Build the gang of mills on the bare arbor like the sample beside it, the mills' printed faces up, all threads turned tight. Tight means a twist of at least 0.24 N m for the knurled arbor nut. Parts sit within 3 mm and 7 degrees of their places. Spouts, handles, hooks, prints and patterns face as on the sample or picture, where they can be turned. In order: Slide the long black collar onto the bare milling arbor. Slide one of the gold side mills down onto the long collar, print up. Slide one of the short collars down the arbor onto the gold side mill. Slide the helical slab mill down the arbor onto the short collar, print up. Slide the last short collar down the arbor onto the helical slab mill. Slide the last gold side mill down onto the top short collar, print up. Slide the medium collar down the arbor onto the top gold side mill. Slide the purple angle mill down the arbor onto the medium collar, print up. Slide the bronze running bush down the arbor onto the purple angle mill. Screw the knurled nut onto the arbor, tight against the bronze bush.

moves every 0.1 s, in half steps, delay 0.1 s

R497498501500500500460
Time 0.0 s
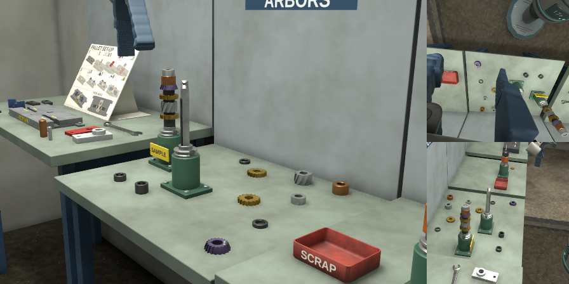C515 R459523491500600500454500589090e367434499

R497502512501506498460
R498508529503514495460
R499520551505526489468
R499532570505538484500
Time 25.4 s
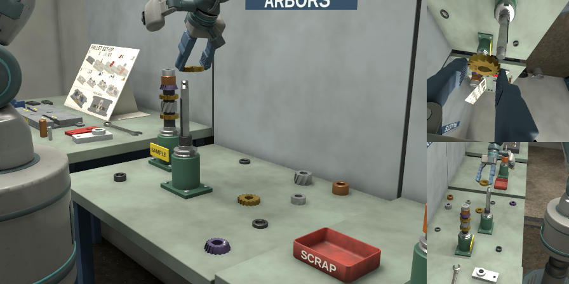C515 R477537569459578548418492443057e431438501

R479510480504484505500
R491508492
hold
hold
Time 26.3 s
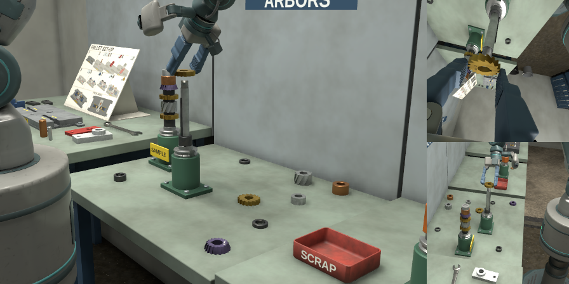C515 R474540566454576546422491438057e432439501

R499510497
R500514500
R498516499
R498518499
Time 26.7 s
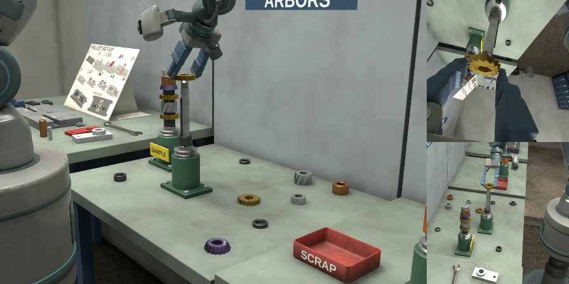C515 R475543566455576546422491438057e434440502

R498518499
R498520499
R498522499
R497526498
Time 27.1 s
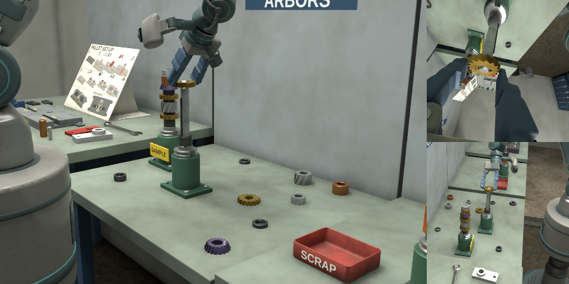C515 R475547566455576547422492438057e436441503

R498528499
R498528499
R498524496
R498522496
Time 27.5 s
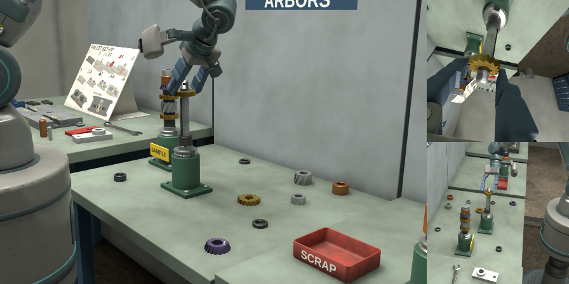C515 R475553566455576547422492438057e439443504

R498520496
R497526498
R497534498
R498548496
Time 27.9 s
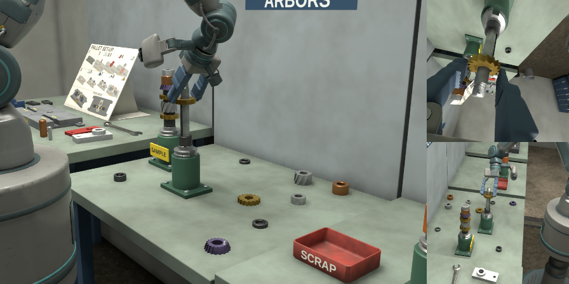C515 R475559566455576547422492438057e442445506

R498562496
R498576496
R498580496
R498562496
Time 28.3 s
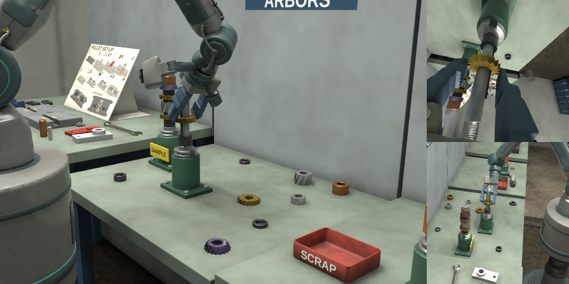C515 R475574566455576547422492438057e450451509

R498536496
R498514496
R497506498
R498502496
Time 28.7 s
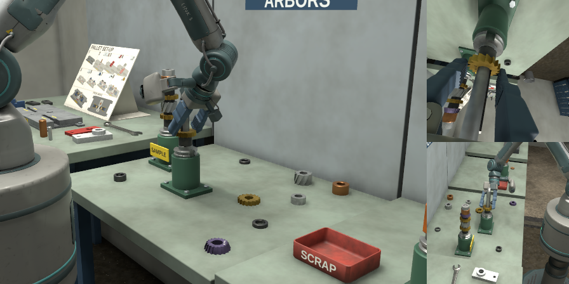C515 R475579566455576547422492438057e453454511

hold
hold
R498500496499500502513
hold
hold
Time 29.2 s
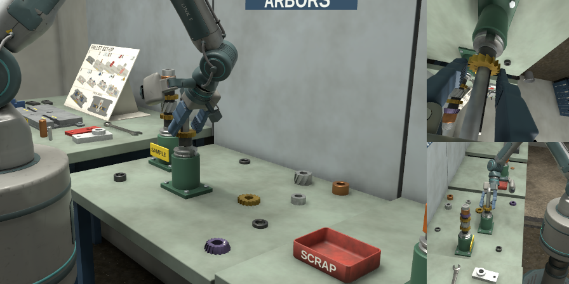C515 R475579566455576546422491438070e453454511

hold
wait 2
R497496498
R495492497
R500482488
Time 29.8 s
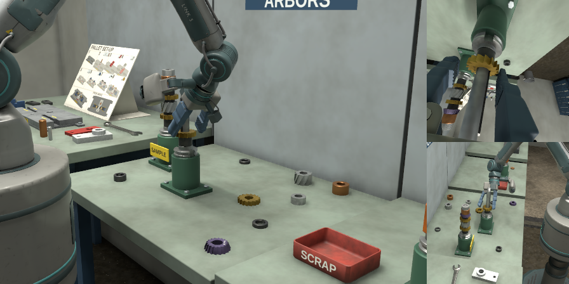C515 R474579566454576546422491438070e453454511

R514470473
R536458461
R554446454502500501500
R570452470505500503479
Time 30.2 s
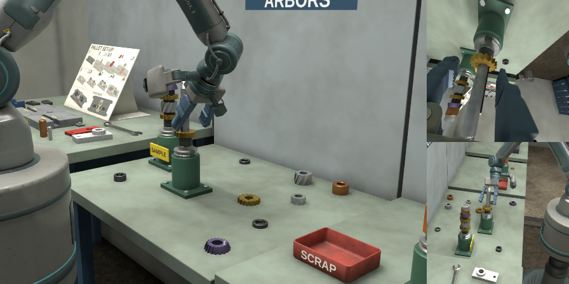C515 R482570558454576547422491438070e452451505

R583474502509500505500
R590504537509500508500
R585522560509502508500
R574532571509502505500
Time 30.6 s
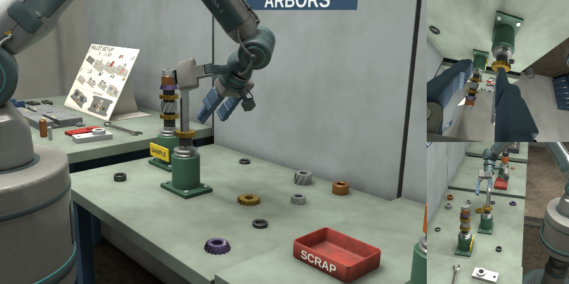C515 R498570563451571551422491438049e463461507

R562538578507502504500
R554542585505504503500
R547546588504506500500
R540546591503512499500
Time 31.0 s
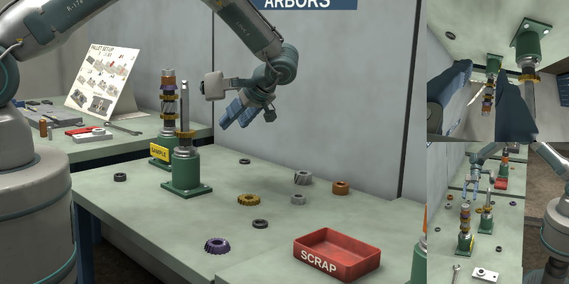C515 R510578579450568554422491438049e472477515

R534546594499522497500
R528546599498532496500
R521546600498536496500
R517548602495538497500
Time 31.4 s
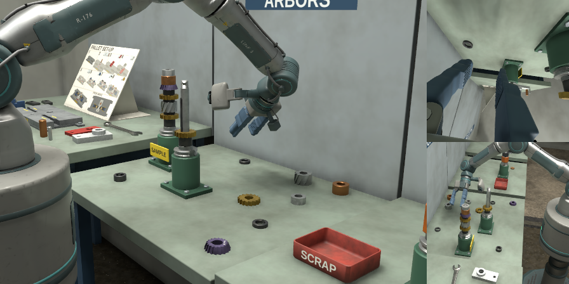C515 R517588598460569560412491453049e474487524

R514548600493540496500
R511546601493542496500
R507548599493544496500
R504546592492542498500
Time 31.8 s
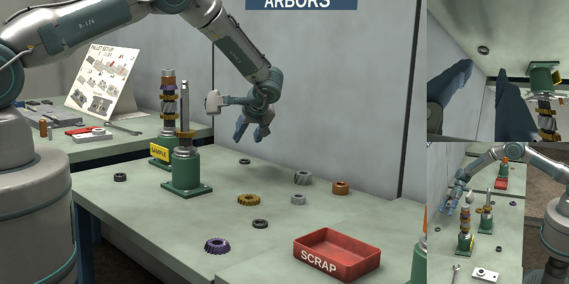C515 R520598618479573565403490479049e471492534

R502542581494536499500
R500532561495530497500
R499526539497524498500
R498514522498516499500
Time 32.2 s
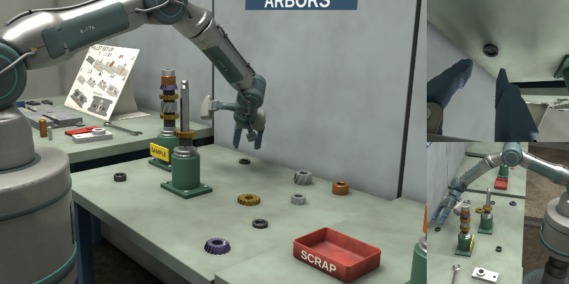C515 R520605631493576565400490500049e467497542

hold
hold
hold
R502510501
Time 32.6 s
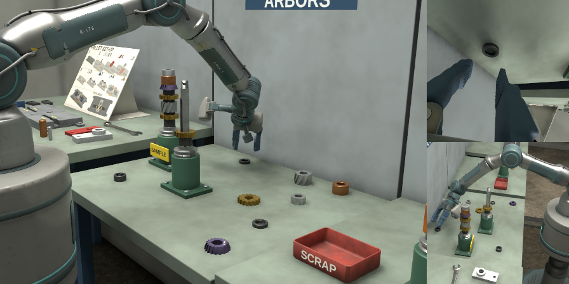C515 R521606633495576565401490503049e466498543

R503526502498500499500
R503540502
R500540500
R498534496
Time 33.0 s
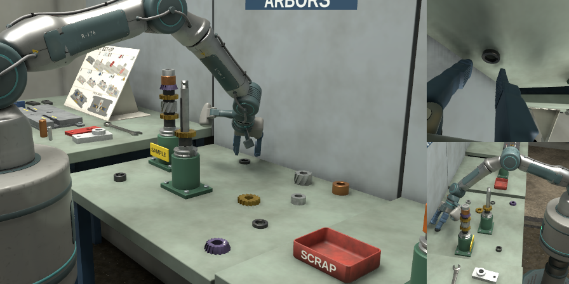C515 R521614633495577564400491503049e468504545

R498524496
hold
hold
hold
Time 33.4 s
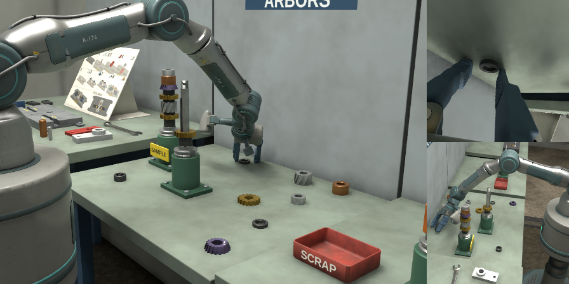C515 R521617633495576564400491503049e468506545

R499500497502500501460
R499500497502500501460
R499500497500500500460
hold
hold
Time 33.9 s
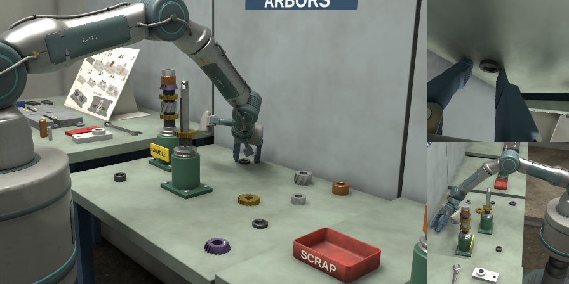C515 R521617633496576565400491503048e468506545

hold
R497498498501500503460
hold
R497496498
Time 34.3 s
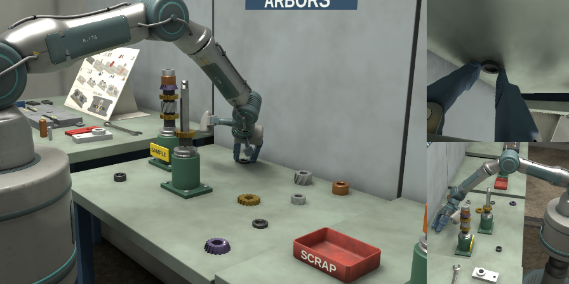C515 R521617633495576565401491503034e468506545

R497484498
R496468495
R489444484498498499500
R479428469496494500500
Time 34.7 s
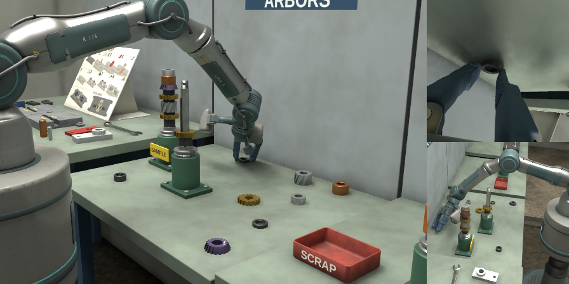C515 R521613633495576565401490503034e467501544

R469410455493490500500
R463402446492488502500
R459398444491488499500
R458398446491488499500
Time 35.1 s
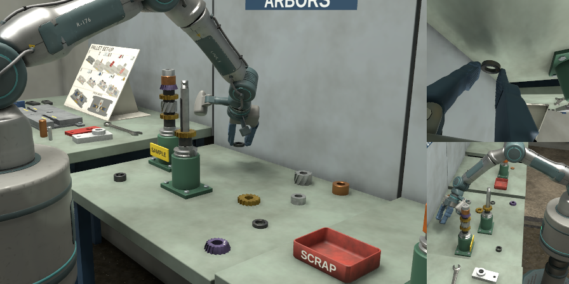C515 R515596625491579561400491498034e462482538

R459396449491488499500
R460396450492486502500
R459396449494486501500
R457398448494484501500
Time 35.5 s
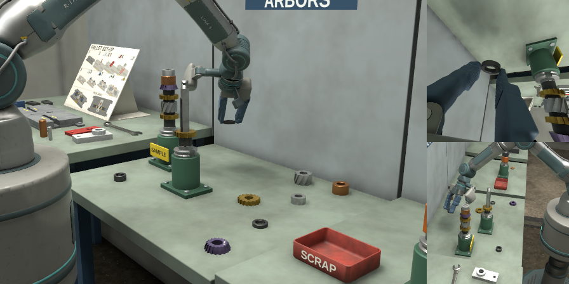C515 R507577615487582556401491490034e454465530

R454400446497484501500
R454404441500484500500
R452410433502486501500
R449416426503486502500
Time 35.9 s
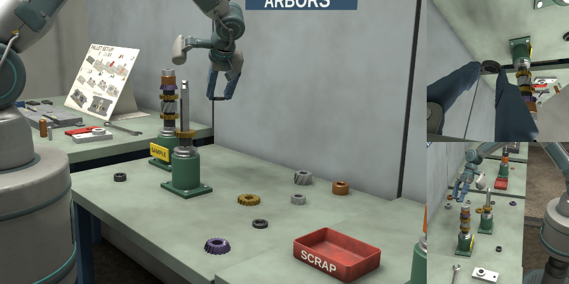C515 R498558604482583553402492480034e444451520

R446424420505486503500
R445434414507486504500
R445444407507488504500
R447452404507488504500
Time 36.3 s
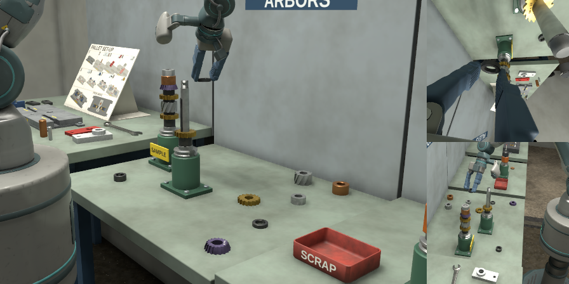C515 R486543586476580555405491471034e433441507

R451464411507490504500
R461478426505492503500
R474494451503494502500
R485504472502496501500
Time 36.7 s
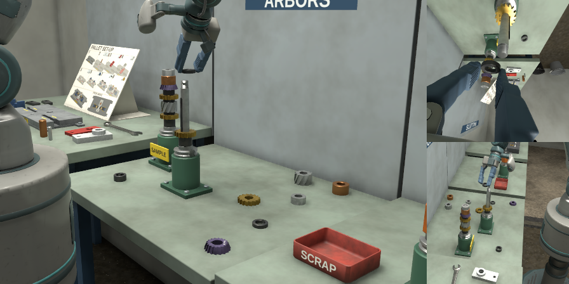C515 R478538572472577557407491466034e426436498

R493506489502498501500
hold
hold
hold
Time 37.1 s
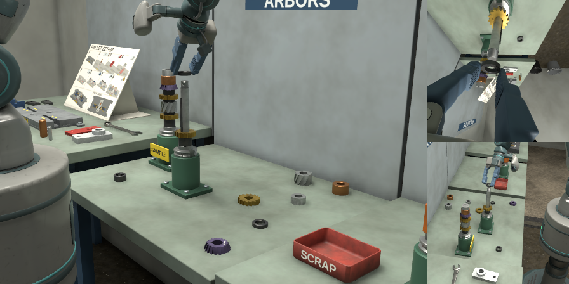C515 R477539570470576557407491464034e426436498

R499500497
R499504497
R499510497
R498514499
R498516499500502500500
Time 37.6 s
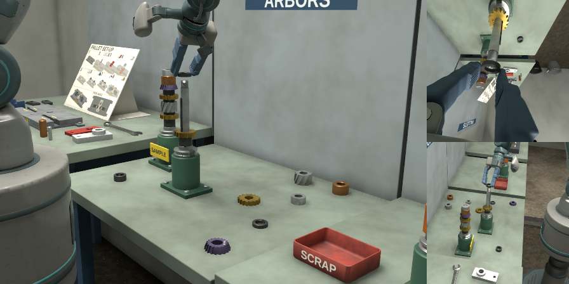C515 R477541570470576557407491464034e427437499

R498516499
R497518498
R497520498
R498522499
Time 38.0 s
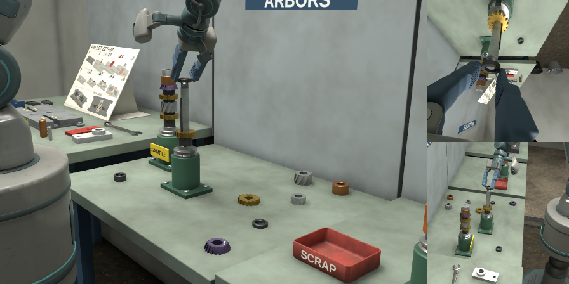C515 R477545570471576558407491465034e429437499

R498522499
R498526499
R498530499
R498530499
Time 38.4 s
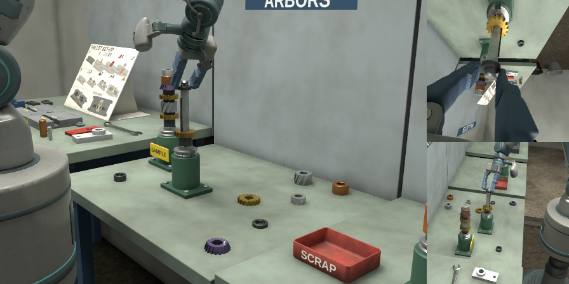C515 R477551570471576558407491465034e432439501

R497526498
R497518498499500497500
R497510498
R497504498
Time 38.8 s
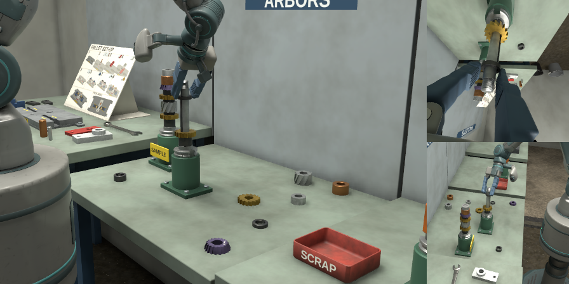C515 R477556570472577558407492465034e434440502

hold
hold
hold
R497508498
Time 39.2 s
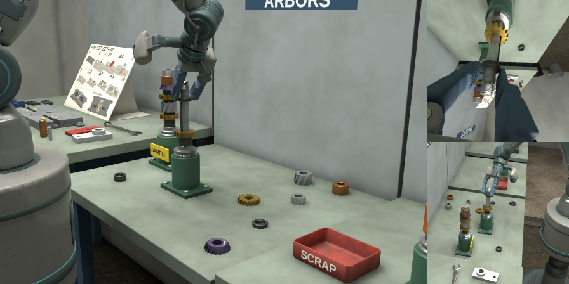C515 R477556570472577558407492465034e434440502

R497522498
R497540498
R497552498
R497568498
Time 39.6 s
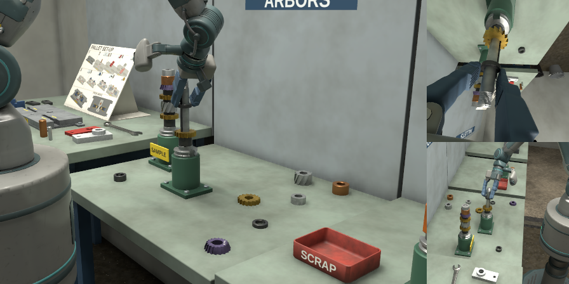C515 R477563570472577558407492465034e439443504

R497578498499500502500
R498562496
R498538496
R497516498
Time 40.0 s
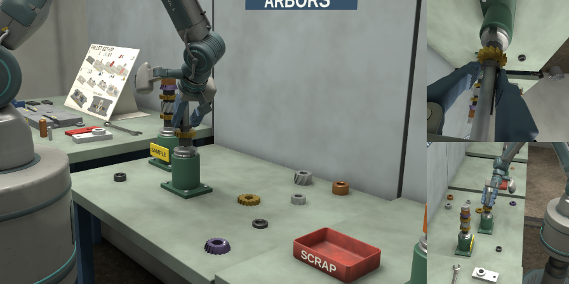C515 R477576570472576558407492465034e446448508

R497510498
hold
hold
R497502498500500500514
hold
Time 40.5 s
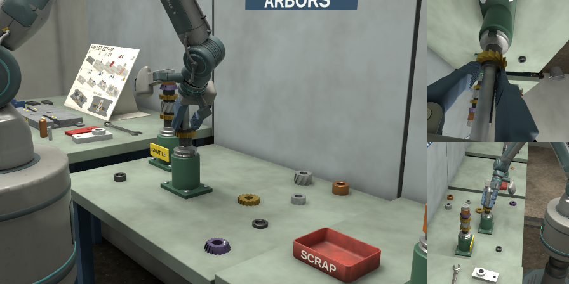C515 R477576570472576558407492465034e447449508

hold
hold
hold
R495498497
R494494494
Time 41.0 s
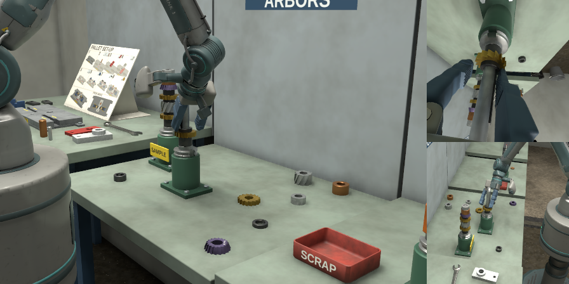C515 R477576570471576558407492465048e447449508

R499480478
R513466463
R536460449
R559468450500500500515
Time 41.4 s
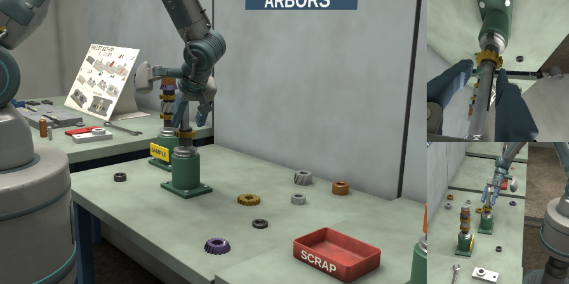C515 R480571564472576558407492465048e445446504

R582490466
R596512486497500501500
R599530503
R600534510498502499500
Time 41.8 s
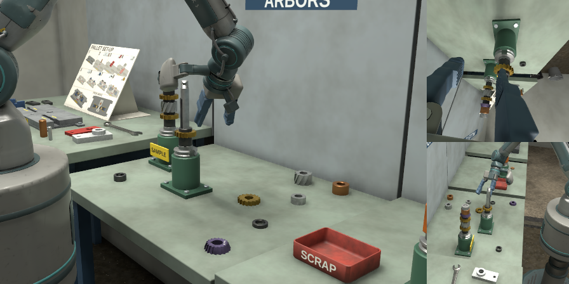C515 R498572559471577557407491465063e455453502

R598536520499512497500
R597536529500526496500
R595536540501538494500
R594536546500548493500
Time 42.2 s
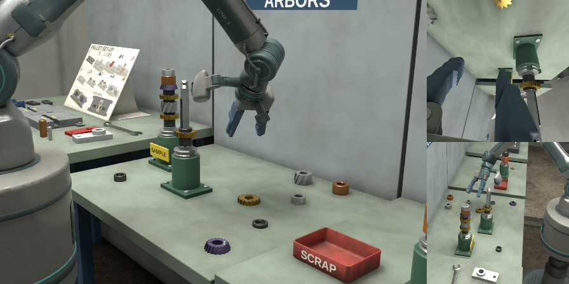C515 R518580564480577560403492478063e466464505

R592538552500552493500
R590538556500554493500
R589540555501552491500
R587540554501550491500
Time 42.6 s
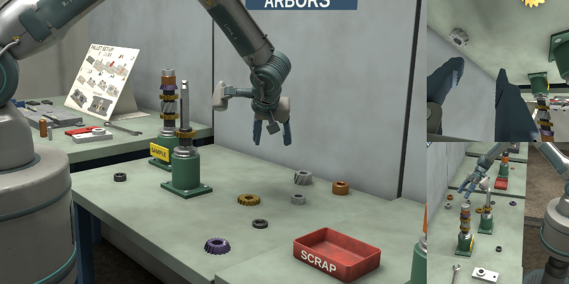C515 R539589576508578563402496517063e470471510

R585542552501546494500
R584542550501544494500
R576540544500538493500
R562534536499534494500
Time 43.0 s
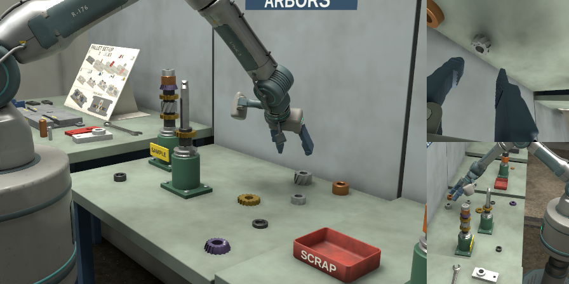C515 R554597584525577559409498541063e474482518

R544526527500526496500
R527518517500520496500
R512510507
hold
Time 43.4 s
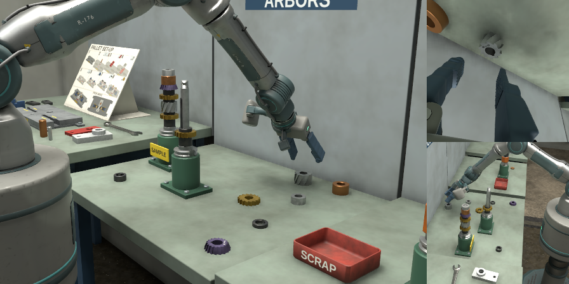C515 R560602588534577554415500553063e475487522

hold
hold
R498510499
R498526499
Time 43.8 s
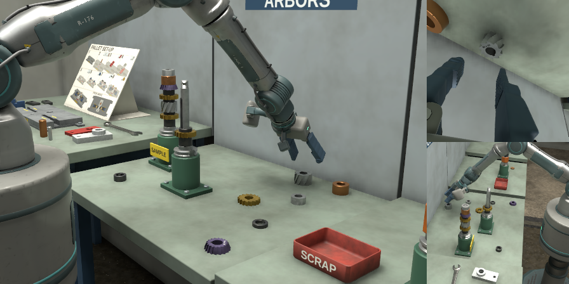C515 R561602588534577554415500553063e475488522

R498552499
R498566499
R498556499
R497532498
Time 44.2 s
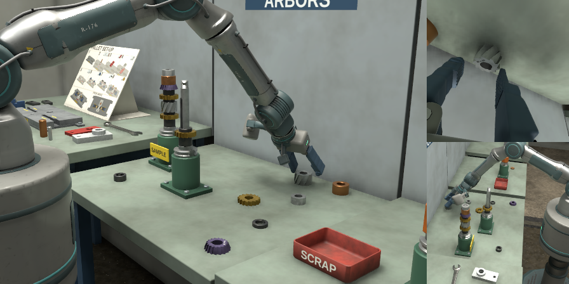C515 R561614588534577554415500553063e478496524

R497508498
hold
hold
hold
R496498500500500500460
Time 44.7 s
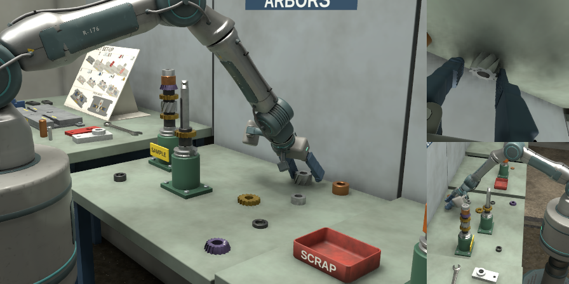C515 R561615588534577554415500553063e479497524

R496498500500500500460
R498498499500500500460
R498498499
R497498498500500500460
R497498498500500500490
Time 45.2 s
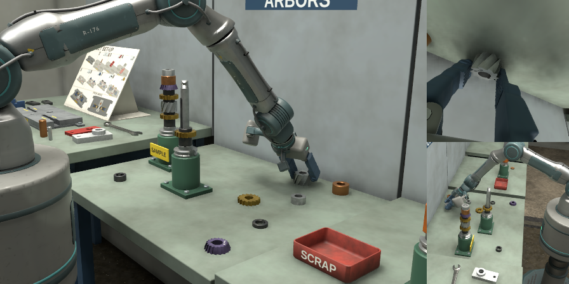C515 R561615588534577554415500553049e479497524

R497490498500500500490
R497478498500500500490
R488460497500492500500
R470442491500478500500
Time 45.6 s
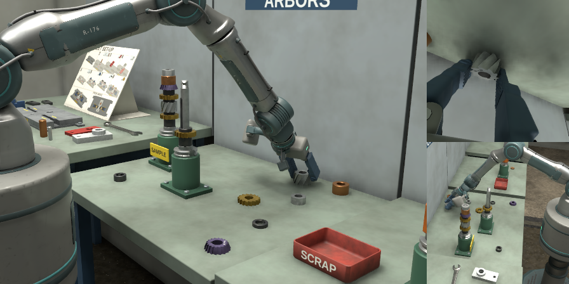C515 R561613588534577555415500553049e478495523

R448426485498462499500
R434416481497450501500
R425412480496442502500
R427410481496440502500
